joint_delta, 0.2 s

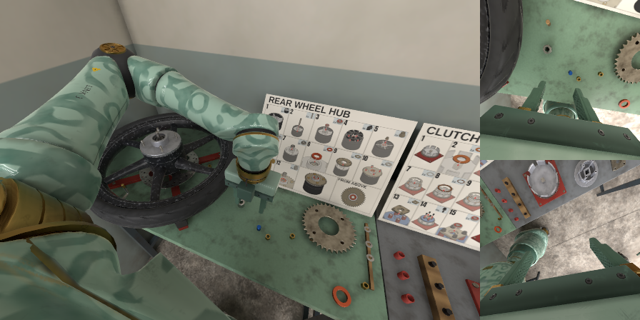R joints 29 137 -22 114 160 -93 29, 313 -477 341, 1 0 -100, 1 -100 0, 110. L joints 109 45 -108 131 -120 92 68, 366 167 131, 0 1 -100, 18 -98 -1, 54. Torso joints 294. Base. Head 35 45. Camera 149 47 532, 58 41 -71, 57 -82 0

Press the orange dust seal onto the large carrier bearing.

R503500499500501499499500 L450379525459475492591500 B500500500 E499500
